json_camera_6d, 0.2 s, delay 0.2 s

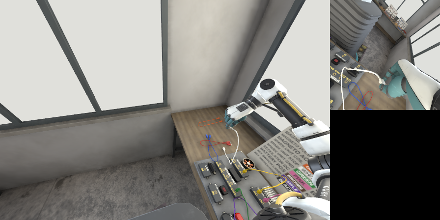R 343 87 585, -7 73 69, -97 13 -23, 0, tips 15 36 124, 16 58 125, 7 45 63, -10 43 56, -22 41 51. Base. Camera 738, -1 -77 -63
{"arm": {"position": [0.343, 0.087, 0.585], "rotation": [0.250, 0.677, -0.692, -0.966, 0.125, -0.227], "gripper": 0.000, "thumb": [0.015, 0.036, 0.124], "index": [0.016, 0.058, 0.125], "middle": [0.007, 0.045, 0.063], "ring": [-0.010, 0.043, 0.056], "little": [-0.022, 0.041, 0.051]}, "base": [0.000, 0.000, 0.000]}

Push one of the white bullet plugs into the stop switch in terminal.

{"arm": {"position": [0.296, 0.201, 0.555], "rotation": [0.300, 0.355, -0.885, -0.953, 0.135, -0.270], "gripper": 0.000, "thumb": [0.018, 0.053, 0.118], "index": [0.019, 0.040, 0.119], "middle": [0.007, 0.045, 0.064], "ring": [-0.011, 0.043, 0.056], "little": [-0.022, 0.041, 0.051]}, "base": [0.000, 0.000, 0.000]}
